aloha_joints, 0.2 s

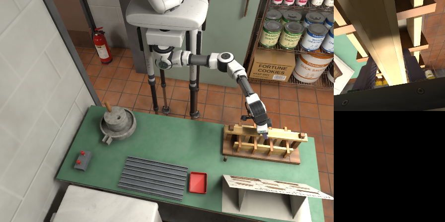R joints -92 97 88 69 -74 -87 -70, 578 614 142, -2 40 -92, -100 -5 0, 43. Torso joints 668. Base. Camera 1321 319 1321, -55 -17 -82, -22 97 -6
[-1.602, 1.696, 1.532, 1.212, -1.287, -1.517, -1.229, 0.39, 0.668, 0.000, 0.000, 0.000]

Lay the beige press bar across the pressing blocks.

[-1.605, 1.689, 1.533, 1.219, -1.284, -1.515, -1.234, 0.31, 0.668, 0.000, 0.000, 0.000]
